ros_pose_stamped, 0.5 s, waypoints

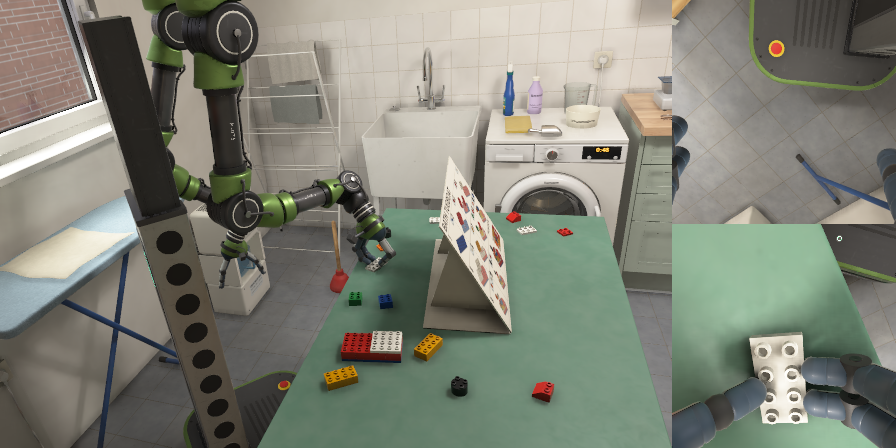R 388 -232 884, 3 -7 -100, -35 93 -7, 21, tips 0 -19 130, 12 19 131, -12 19 131. L 103 220 721, 4 -1 -100, -100 0 -4, 126, tips 0 75 145, 12 -74 147, -12 -74 147. Base. Camera -204 -1295 1627, 37 82 -44, 88 -46 -11
right_pose: {position: {x: 0.3884, y: -0.2320, z: 0.8841}, orientation: {x: -0.178, y: 0.983, z: -0.035, w: 0.007}}
right_gripper: {position: 0.0212}
right_thumb: {thumb_x: 0.0000, thumb_y: -0.0195, thumb_z: 0.1296}
right_index: {index_x: 0.0115, index_y: 0.0189, index_z: 0.1305}
right_middle: {middle_x: -0.0115, middle_y: 0.0188, middle_z: 0.1308}
left_pose: {position: {x: 0.1035, y: 0.2200, z: 0.7213}, orientation: {x: -0.706, y: 0.708, z: -0.015, w: 0.012}}
left_gripper: {position: 0.1261}
left_thumb: {thumb_x: 0.0000, thumb_y: 0.0752, thumb_z: 0.1454}
left_index: {index_x: 0.0115, index_y: -0.0740, index_z: 0.1466}
left_middle: {middle_x: -0.0115, middle_y: -0.0740, middle_z: 0.1466}
base: {forward: 0.0000, left: 0.0000, turn_left: 0.000}

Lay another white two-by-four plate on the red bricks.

right_pose: {position: {x: 0.3852, y: -0.2421, z: 0.9115}, orientation: {x: -0.165, y: 0.986, z: -0.034, w: 0.006}}
right_gripper: {position: 0.0053}
right_thumb: {thumb_x: 0.0000, thumb_y: -0.0154, thumb_z: 0.1276}
right_index: {index_x: 0.0115, index_y: 0.0160, index_z: 0.1294}
right_middle: {middle_x: -0.0115, middle_y: 0.0158, middle_z: 0.1295}
left_pose: {position: {x: 0.1036, y: 0.2198, z: 0.7213}, orientation: {x: -0.706, y: 0.708, z: -0.015, w: 0.012}}
left_index: {index_x: 0.0115, index_y: -0.0741, index_z: 0.1465}
left_middle: {middle_x: -0.0115, middle_y: -0.0741, middle_z: 0.1465}
base: {forward: 0.0000, left: -0.0001, turn_left: 0.000}
